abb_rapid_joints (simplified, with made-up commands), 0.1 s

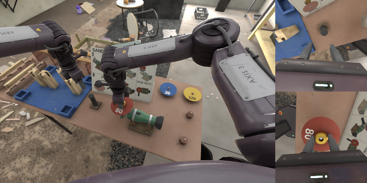R joints 98 6 -111 85 -70 9 88, 474 17 176, 0 0 -100, 99 -17 0, 39. L joints 111 26 -130 74 -65 26 86, 591 218 228, 0 0 -100, -78 -62 0, 52. Torso joints 820. Base. Camera 131 -10 722, 59 -10 -80, -16 -99 0
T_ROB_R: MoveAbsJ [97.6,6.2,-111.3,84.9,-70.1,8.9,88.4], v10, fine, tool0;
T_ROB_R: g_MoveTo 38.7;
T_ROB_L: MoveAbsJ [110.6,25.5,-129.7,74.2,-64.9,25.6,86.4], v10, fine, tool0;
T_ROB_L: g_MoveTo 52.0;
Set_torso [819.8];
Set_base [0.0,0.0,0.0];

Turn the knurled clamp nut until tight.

T_ROB_R: MoveAbsJ [97.3,6.3,-110.9,84.7,-70.6,8.7,115.1], v20, fine, tool0;
T_ROB_R: g_MoveTo 28.1;
T_ROB_L: MoveAbsJ [110.5,25.5,-129.7,74.2,-64.9,25.5,86.4], v10, fine, tool0;
Set_base [0.0,0.2,0.0];
